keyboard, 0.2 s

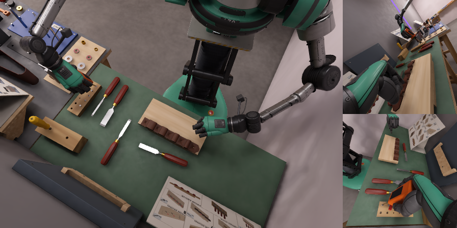R -322 736 398, 4 95 30, 64 21 -74, 36, tips 14 19 124, 21 70 126, 4 70 126, -13 69 121, -28 65 110. L 133 804 223, -50 87 -1, 87 50 1, 0, tips 21 -44 81, 18 -46 124, 6 -44 74, -10 -40 66, -22 -39 60. Base. Camera 1732, 3 94 33, 100 -4 0

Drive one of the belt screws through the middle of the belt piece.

R> d1 f2 w2 x15
